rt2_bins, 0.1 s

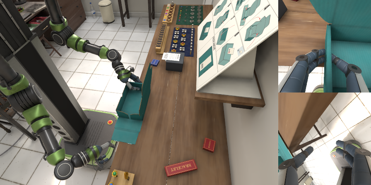R 417 -290 750, 32 47 -83, -47 -68 -56, 59, tips 0 -39 146, 12 38 146, -12 37 147. L 488 111 831, 70 -2 -71, -3 -100 0, 4, tips 0 16 144, 12 -5 146, -12 -4 146. Base. Camera 719 -549 1581, -22 62 -76, 97 23 -9

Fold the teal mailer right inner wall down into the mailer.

0 129 130 138 128 128 132 135 128 128 128 128 128 128 128 128 128 128 128 128 130 128 128 255 128 128 128 128 128 128 128 128 128 128 128 128
